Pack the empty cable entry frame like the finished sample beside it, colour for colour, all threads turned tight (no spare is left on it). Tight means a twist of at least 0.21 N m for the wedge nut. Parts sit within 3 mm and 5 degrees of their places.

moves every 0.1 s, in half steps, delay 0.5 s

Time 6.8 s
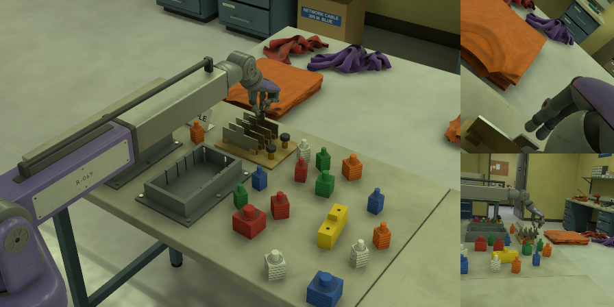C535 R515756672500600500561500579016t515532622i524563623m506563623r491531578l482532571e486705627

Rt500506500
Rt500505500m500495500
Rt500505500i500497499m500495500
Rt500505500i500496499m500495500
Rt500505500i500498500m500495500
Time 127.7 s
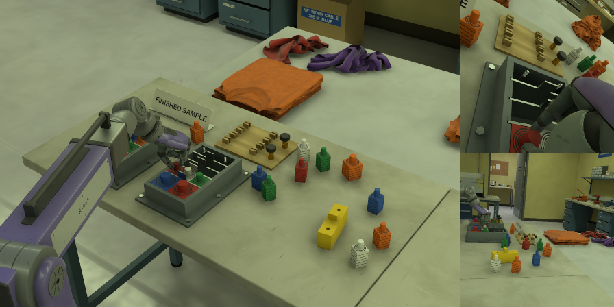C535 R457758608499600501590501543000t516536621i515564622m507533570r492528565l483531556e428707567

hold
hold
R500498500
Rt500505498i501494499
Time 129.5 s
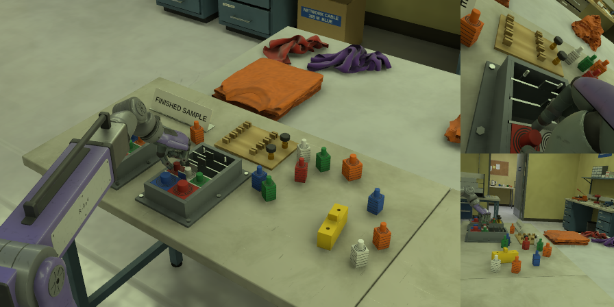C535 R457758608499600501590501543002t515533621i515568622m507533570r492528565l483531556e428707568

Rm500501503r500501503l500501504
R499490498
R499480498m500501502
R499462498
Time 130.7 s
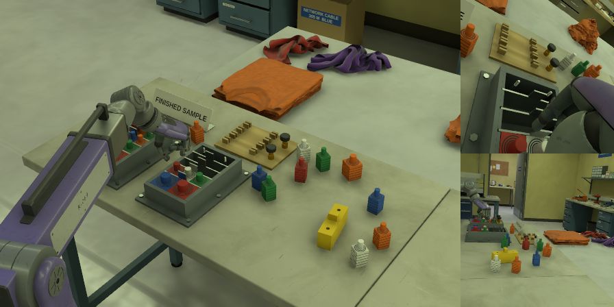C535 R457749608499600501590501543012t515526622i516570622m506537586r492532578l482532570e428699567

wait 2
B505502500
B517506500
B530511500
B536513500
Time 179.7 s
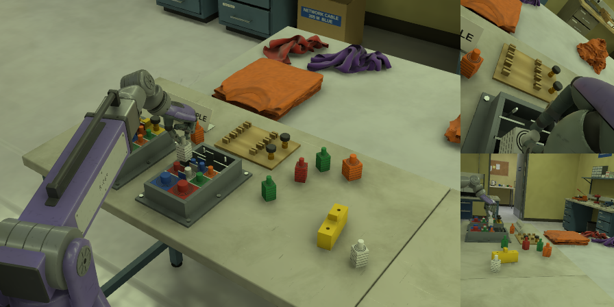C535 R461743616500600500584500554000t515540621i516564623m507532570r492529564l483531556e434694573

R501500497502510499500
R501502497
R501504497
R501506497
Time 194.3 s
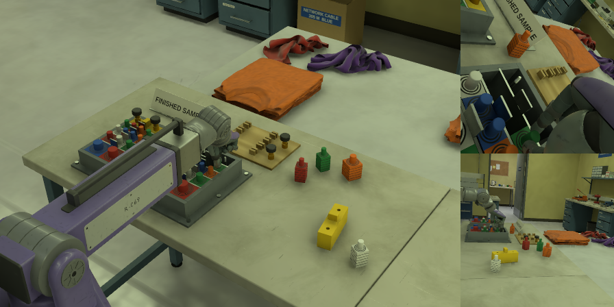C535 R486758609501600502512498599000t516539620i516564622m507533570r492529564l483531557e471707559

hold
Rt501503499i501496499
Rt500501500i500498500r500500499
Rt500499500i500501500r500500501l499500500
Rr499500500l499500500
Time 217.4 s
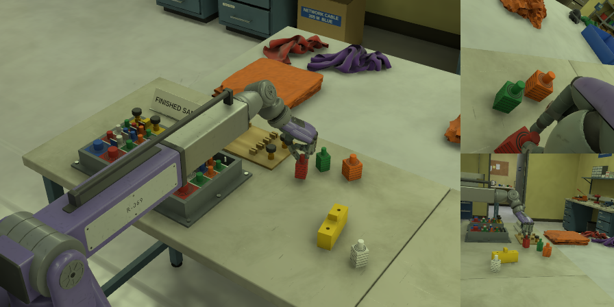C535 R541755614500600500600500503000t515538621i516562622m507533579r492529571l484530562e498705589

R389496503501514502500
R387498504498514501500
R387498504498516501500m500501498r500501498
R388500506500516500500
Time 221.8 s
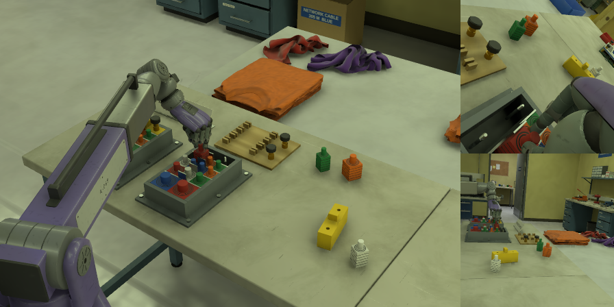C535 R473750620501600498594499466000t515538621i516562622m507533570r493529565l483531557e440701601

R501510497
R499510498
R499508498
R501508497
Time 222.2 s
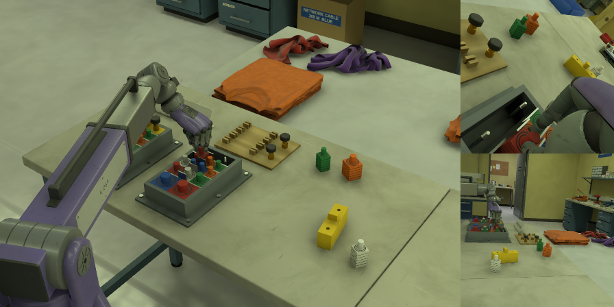C535 R473753620501600498594498467000t515538621i516562622m507533570r493529565l483531557e439703601

R501510497
R501510497
R499508498
R499504498
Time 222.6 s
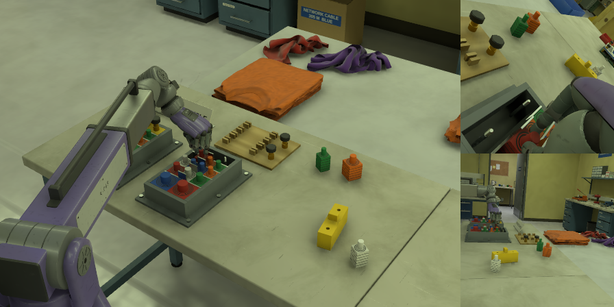C535 R473755620502600498594497467000t515538621i516562622m507533570r493529565l483531557e439705602

R499502498
R501498497
hold
hold
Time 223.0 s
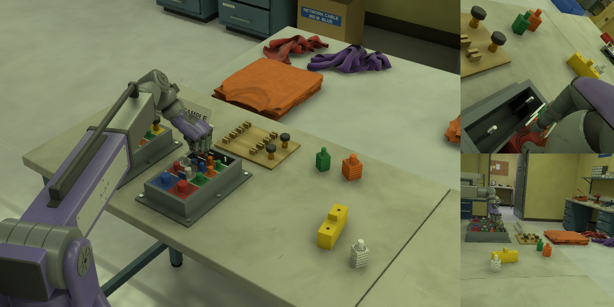C535 R473758619502600498594497467000t515538621i516562622m507533570r493529565l483531557e439707602

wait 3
Rt501504499i501495499
Rt500501500i500499500r500500499
Rt500499500i500501500r500501500
Rr499500500
Rt500499500i500501500r499500500
Rt500499500i500501500r500500499
Rt500498500i500502500r500500499
R499498498
Rt500498500i500501500m500500503r500500502l500500502
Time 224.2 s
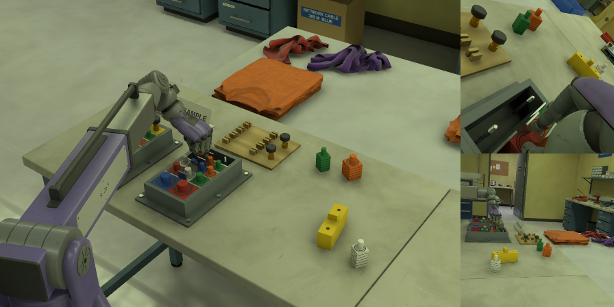C535 R473758619502600498594497467000t515537621i516564622m507533570r493529565l483531557e439708601

Rt500494500i500502500m500502505r499501507l500499505
Rt500494500i499502500m500502508r499501506l499501506
Rm499502511l500500505
Ri499500500m499501507r500501503l500502508
Rr500501503
Rm500501503r500501503
Rr500501503
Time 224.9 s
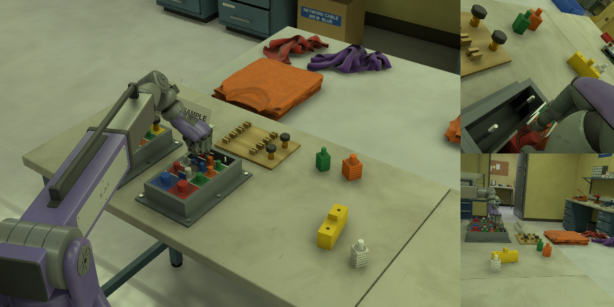C535 R473758619502600498594497467003t515532621i516566623m507534574r492529569l483530560e439708601

Rt500499501m500501503l500501502
Rm500501502r500500502l500501502
R501486497m500500502
R502470499m500500502
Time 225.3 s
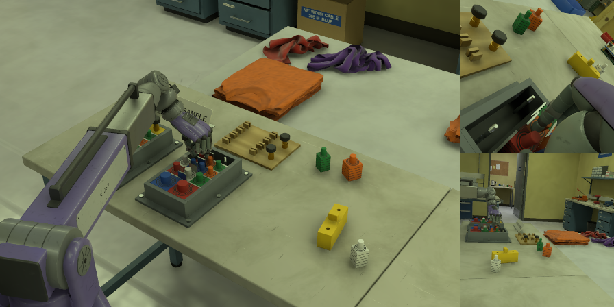C535 R473758619502600498594497467007t515529621i515567623m506535582r492531575l482532568e439708601

R522456500l500500501
R546452502500496500500
R578466504500494500500
R598484507503492501500
R609496506503492501500
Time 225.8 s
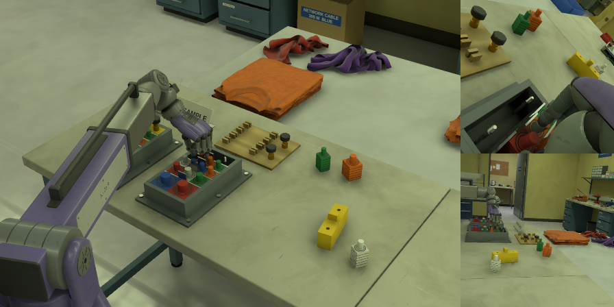C535 R473756619502600498594497467009t515528622i515567623m506536586r492531578l482532570e439707601

R609498506502490499500
R610498508500490500500
R612500507502490499500
R610500508502492499500
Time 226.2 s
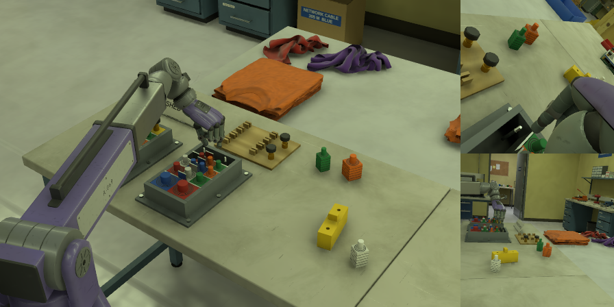C535 R484749620502600498595498469009t515528622i515567623m506536587r492531578l482532570e447700602

R609498506502492499500
R609498506502492499500
R609498506502490499500
R610500508502490499500
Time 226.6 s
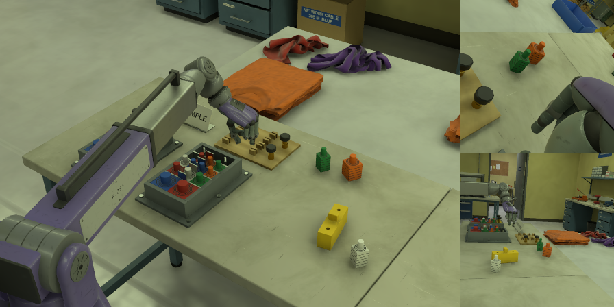C535 R506749622500600498597499476009t515528622i515567623m506536587r492531578l482532570e466700603

R610500508502492499500
R605502508502492499500
R594506506502492499500
R566518503
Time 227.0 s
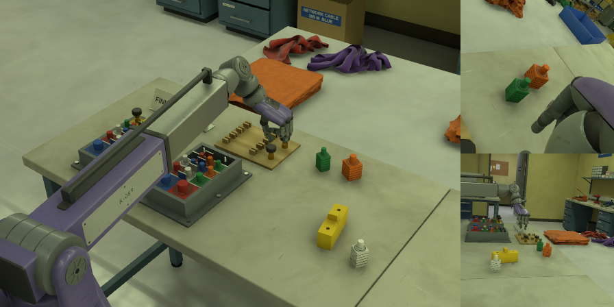C535 R529749624500600499598500481009t515528622i515567623m506536587r492531578l482532570e486699604

R532528499502498499500
R508522499
R501508497
hold
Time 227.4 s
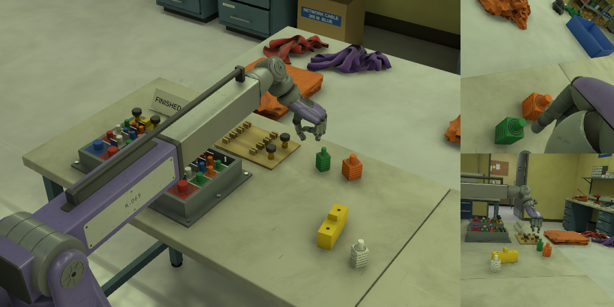C535 R551749626500600500599500488009t515528622i515567623m506536587r492531578l482532570e506699605

hold
hold
R499508498
R499520498
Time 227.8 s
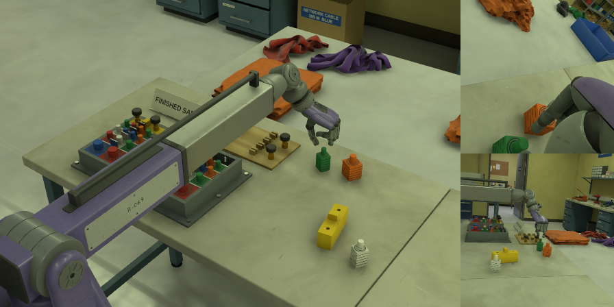C535 R557754626500600500599500489009t515528622i515567623m506536587r492531578l482532570e514703605

R499526498
R498522496500498500500
R498512496
hold
R499498498
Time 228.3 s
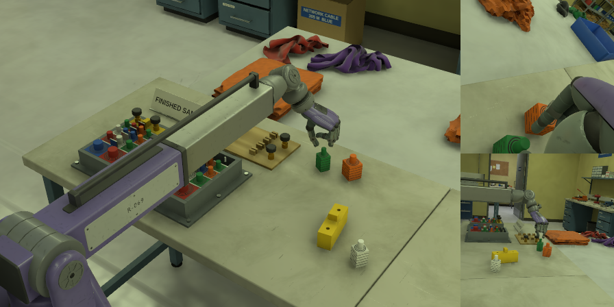C535 R557755626500600500599500489009t515528622i515567623m506536587r492531578l482532570e514704605

hold
hold
Rt500505500i500498500
Rt500506500i500496500
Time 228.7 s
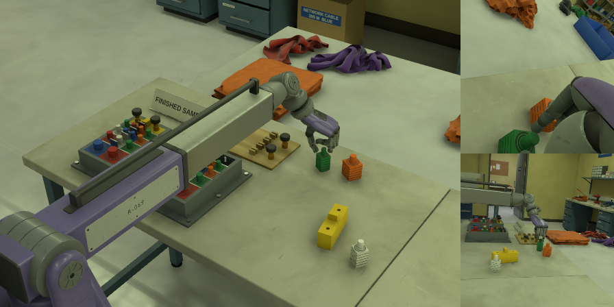C535 R557760626500600500599500490009t515528622i515567623m506536587r492531578l482532570e514709605

Rt500506500
Rt500506499i501496499
Ri501495499
Rt500504500i500498500
Rt500501499i499504500
Rt501505498i500499500m500499498r500499497l501500498
Rt501507497i501495499m500498496r500499496l502499496
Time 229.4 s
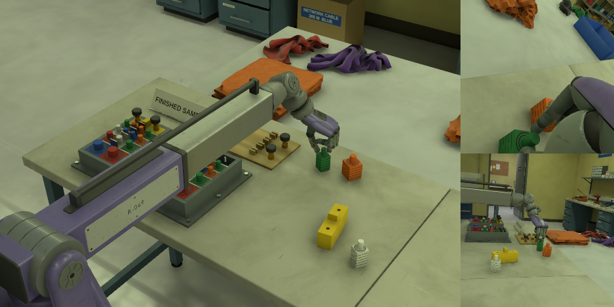C535 R557760626500600500599500490002t515533622i515564622m506536587r492531578l482532570e514709605

Rt501509497i501491498m500498496r500499496
Rm500498496r500499496l502499496
Rm500498496r500499496l501499496
R499488498i501493499m500498496r500499496l501499496
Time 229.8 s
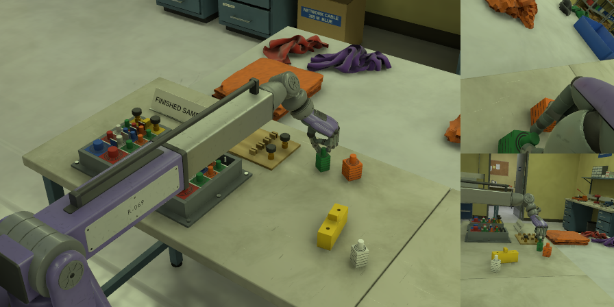C535 R557760626500600500599500490000t515536622i516563622m506536587r492531578l482532570e514709605

R499474498m500499496r500499496l501499496
R499450498500498500500m501499496r500499496l501500496
R498424496500492500500t500509497i501492498m501499496r500499496
R488408496500488500500m500499496r500499496l500500498
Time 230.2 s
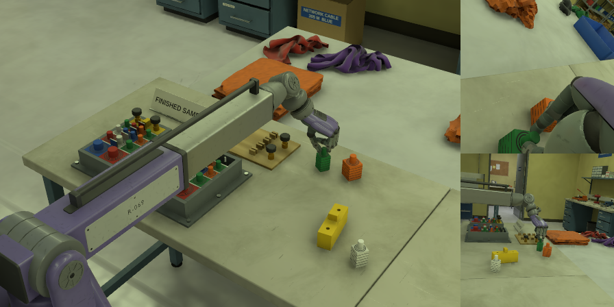C535 R557760626500600500599500490000t516538621i516562622m506534582r492530574l483531565e514709605

R470402495500484500500m500499496r500499496l500500498
R444416495500484500500
R419444493500484500500m500500497r500500497l500501499
R399470492500484500500
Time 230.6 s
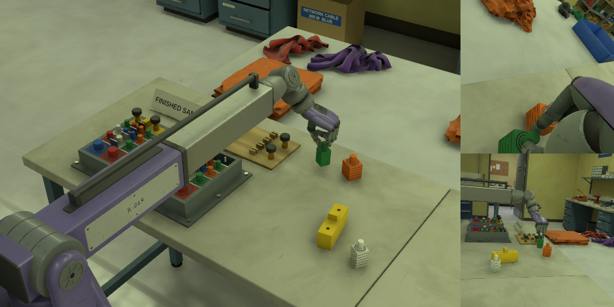C535 R557753626500600500600500491000t515538621i516562622m507532578r492529569l484530560e514705605

R391486494500484500500
R388494493500484500500t501508498m500500497r499501498
R390498492501484502500
R391498494501484502500
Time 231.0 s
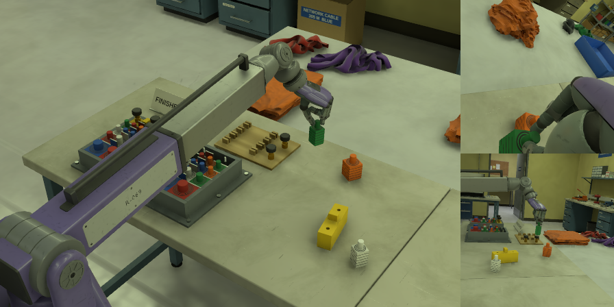C535 R549736626500600500600500502000t515538621i516563622m507532574r492528566l483530558e509689602

R391498494501484502500
R390498492498484501500
R392498491498484501500
R389498494501482502500
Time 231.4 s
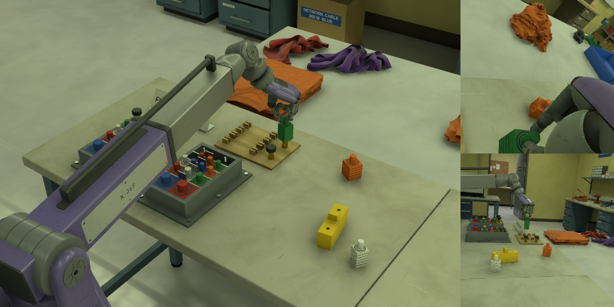C535 R527734625501600500599499513000t515538621i516563622m507532571r492528565l483531557e490686597

R391498494501482502500
R391498494501484502500
R391498494500484500500t502509497r500500498l501500500
R400510494500486500500
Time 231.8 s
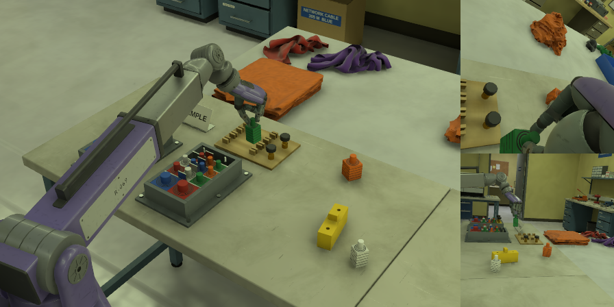C535 R505734624501600500597499524000t515538622i516563622m507532570r492529564l483531557e471687592

R413530493499490503500
R441544494499494503500
R472544496
R492530497
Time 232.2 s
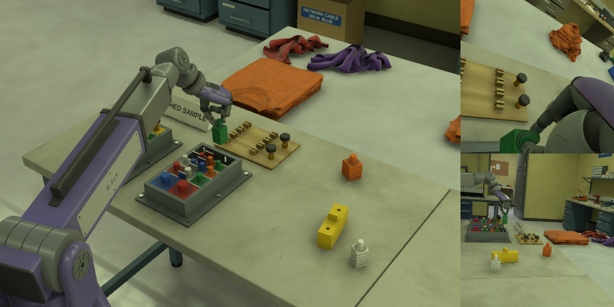C535 R483734624501600500594499535000t515538622i516563622m507532570r492529564l483531557e452687587

R499514498
hold
hold
hold
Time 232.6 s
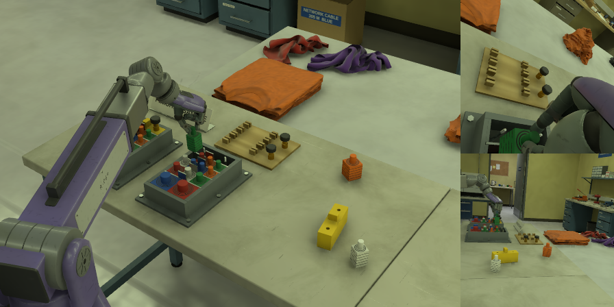C535 R467740623501600500591500542000t516539622i516563622m507532570r492529564l483531556e438692584

R502496499501500502500
R504498498500500504500
R504502498500500506500
R504506498
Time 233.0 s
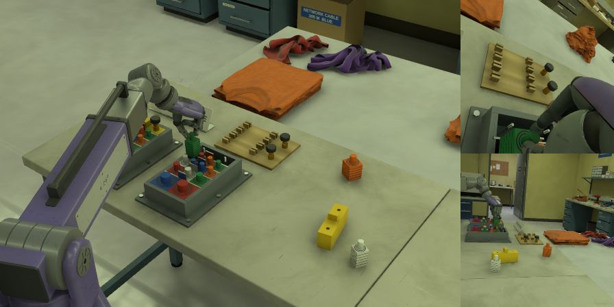C535 R467744623500600500591500542000t516539622i516563622m507532570r492528564l483531556e437695584

R502508499
R499508498
R499510498
R501510497
R501510497
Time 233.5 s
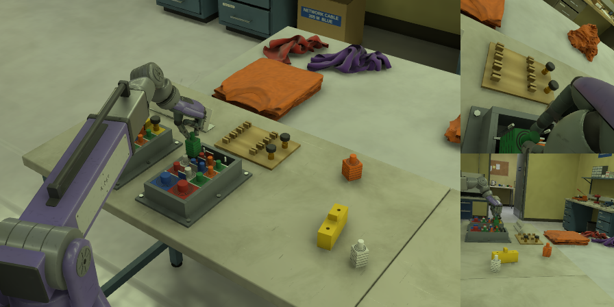C535 R467744623497600500591502542000t516539622i516563622m507532570r492529564l483531556e439695584

R501510497
R499510498
R499508498
R499508498
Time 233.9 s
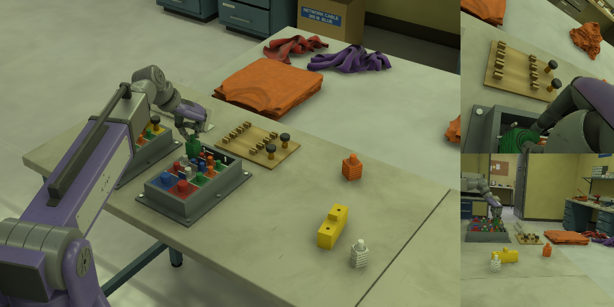C535 R467746623497600500591503542000t516539622i516563622m507532570r492529564l483531556e439697584

R501508497
R501510497
R501510497
R499510498
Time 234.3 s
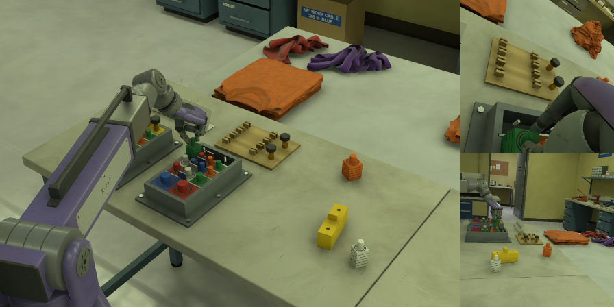C535 R467749623497600500591503542000t516539622i516563622m507532570r492529564l483531556e439699584

R499510498
R501510497
R501508497
R501508497
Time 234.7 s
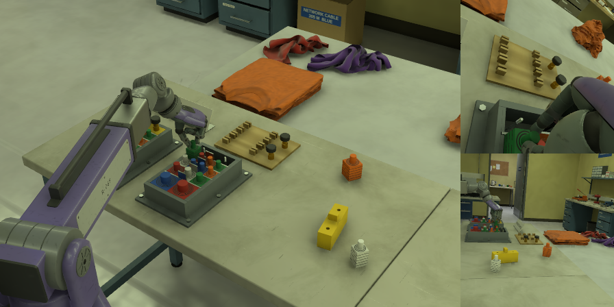C535 R467751623497600500591503542000t516539622i516563622m507532570r492529564l483531556e439701584

R499508498
R499510498
R499510498
R501510497
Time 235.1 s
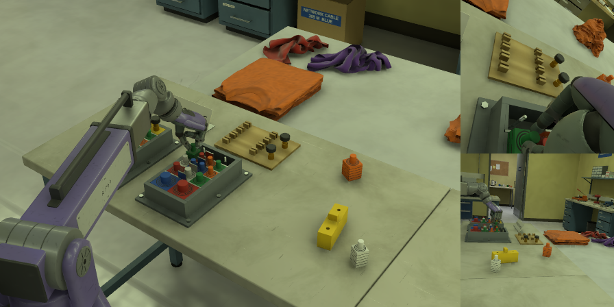C535 R467753623497600500591503542000t516539622i516563622m507532570r492529564l483531556e439703584

R501510497
R501508497
R499504498
hold
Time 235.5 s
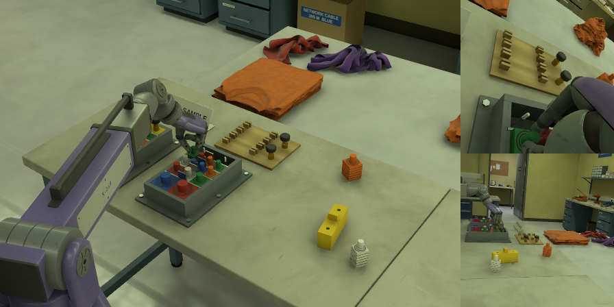C535 R467756623497600500591503542000t516539622i516563622m507532570r492529564l483531556e439704584

R499498498
hold
hold
hold
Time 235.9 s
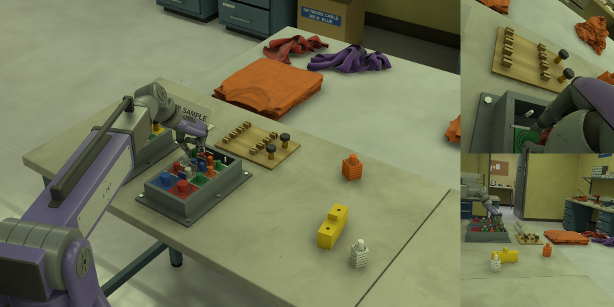C535 R467758623497600500591503542000t516539622i516563622m507532570r492529564l483531556e439706584

hold
Rt501509496i501492499
Rt500505498i500496499r500500499
Rt500499500i500499500r500500499
Ri500500499r499500500
Rt500499500i500501500r499500500
Rt500499500i500501500r500500499
Rt500499500i500502500r500500499
Rt500498500i500503500
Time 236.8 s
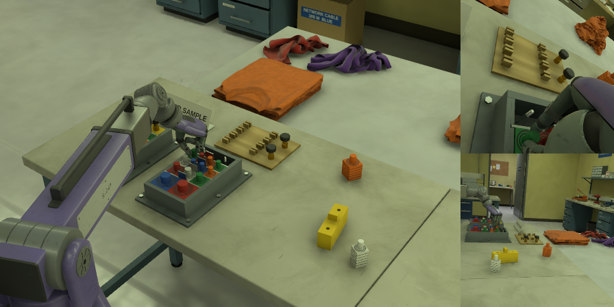C535 R467758623497600500591503542000t515539622i516564622m507532570r492528564l483531556e439706584

Ri500503500
Rt500496500m500500503r500500503l500500502
Rt500493500i500502500m500502510r500501506l500500508
Rm500502508l500500506
Rm500501506r499502509l500501509
Rt500498500m499501506l499501505
Ri499499500m499501506r499502506l499501505
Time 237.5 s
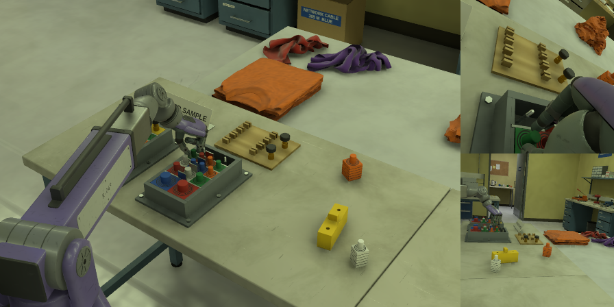C535 R467758623497600500591503542000t515535622i516567623m507532570r492528564l483531556e439706584

Ri500498500r500501503
Ri500498500m500501503l500501504
Ri500499500m500501502
R501496497t500497500i500502500m500501502
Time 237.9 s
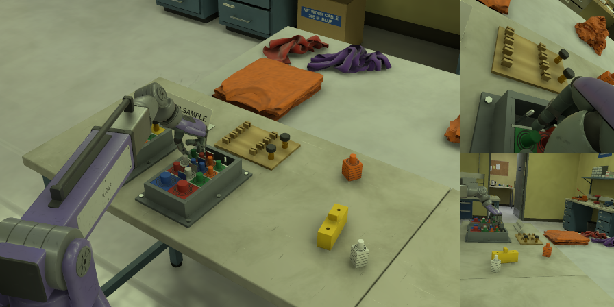C535 R467758623497600500591503542007t515529622i516569623m507533579r492530573l483531565e439706584

R501482497m500502502
R505466496
R523456482500496500500
R548456465500488500500
R573468446499484498500
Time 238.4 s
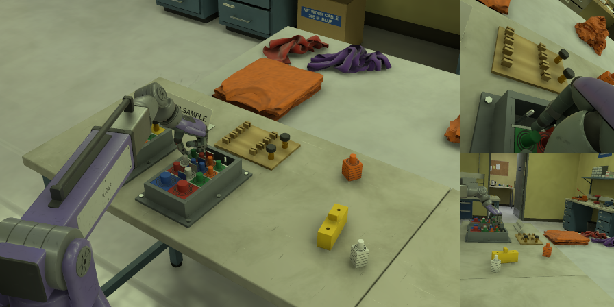C535 R467758623497600500591503542007t515529622i515567623m506535585r491531578l482532570e439706584

R586486436499482498500
R592496431502480499500
R593500433502480499500
R593500433499480498500
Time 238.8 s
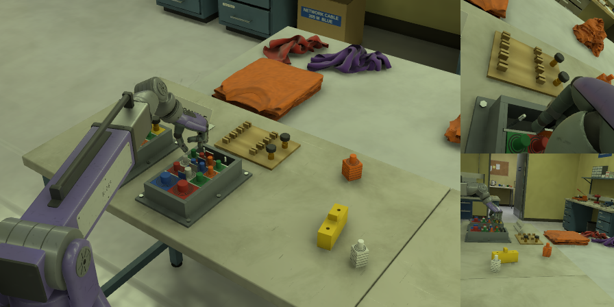C535 R469753622497600500591503542012t515526622i515569623m506536587r491531578l482532570e440702583

R591498434499480498500
R592498431501480497500
R592498431501480497500
R592498431499480498500
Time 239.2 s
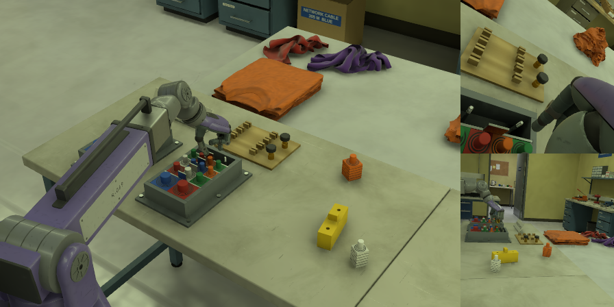C535 R485749610497600499584503554012t515526622i515569623m506537587r491531578l482532570e455699569

R591498432500482500500
R592498431502482499500
R592498431501480497500
R592498431499480498500
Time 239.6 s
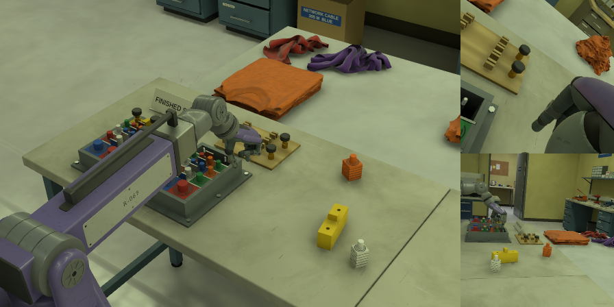C535 R504749597498600499576502565012t515526622i515569623m506537587r491531578l482532570e472699555

R592498431499480498500
R592498431499480498500
R591500432499480498500
R586506436500482500500
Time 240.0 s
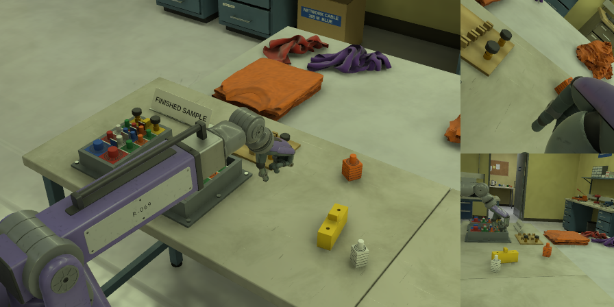C535 R522749583498600500566501575012t515526622i515569623m506537587r491531578l482532570e489699542

R576514444502486499500
R551524461501492497500
R523530482499496498500
R504520494
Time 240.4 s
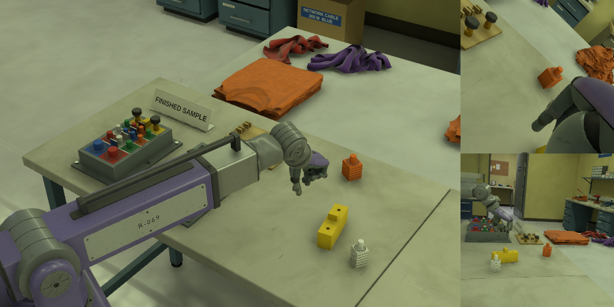C535 R541749569500600499555501584012t515526622i515569623m506537587r491531578l482532570e508699530

R499508498
hold
hold
hold
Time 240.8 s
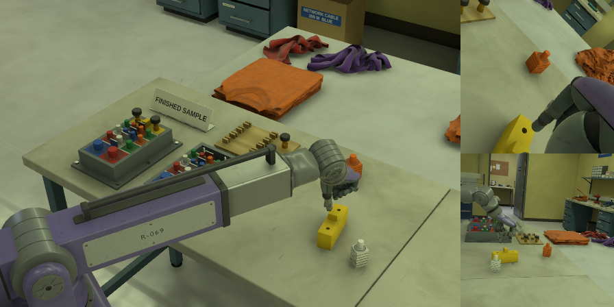C535 R556752558500600500546500589012t515526622i515569623m506537587r491531578l482532570e524702521

R497508499
R497520499
R497526499501500502500
R497524499
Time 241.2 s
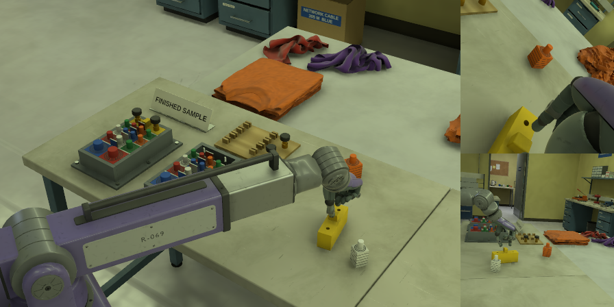C535 R557755558500600500545500589012t515526622i515569623m506537587r491531578l482532570e525704521

R497514499
hold
hold
hold
Rt500504500i500495499
